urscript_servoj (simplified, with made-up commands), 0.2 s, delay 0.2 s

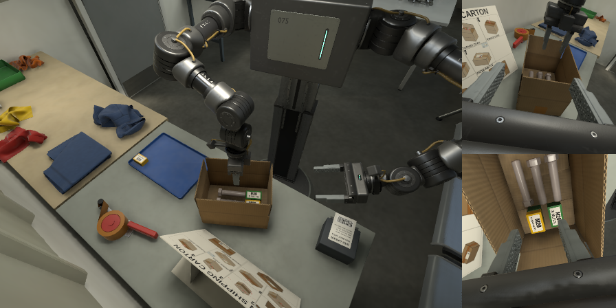R joints 94 8 -111 93 -68 2 67, 516 -68 238, 2 1 -100, -95 -30 -3, 51. L joints 84 61 -123 109 12 24 -114, 501 192 322, 25 -93 -26, -97 -26 0, 90. Torso joints 900. Base. Camera 945 132 941, -56 -29 -78, -41 91 -4
right: servoj([1.6489, 0.1396, -1.9410, 1.6146, -1.1946, 0.0391, 1.1657])
right: rq_move(136)
left: servoj([1.4610, 1.0579, -2.1476, 1.9093, 0.2100, 0.4137, -1.9920])
left: rq_move(47)
set_torso([0.900])
set_base([0.000, 0.000, 0.0000])

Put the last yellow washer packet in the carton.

right: servoj([1.7092, 0.4487, -2.0058, 1.8419, -1.1274, -0.1360, 1.1617])
right: rq_move(127)
left: servoj([1.4579, 1.0596, -2.1490, 1.9068, 0.2127, 0.4173, -1.9942])
set_torso([0.901])
set_base([0.000, 0.000, 0.0004])
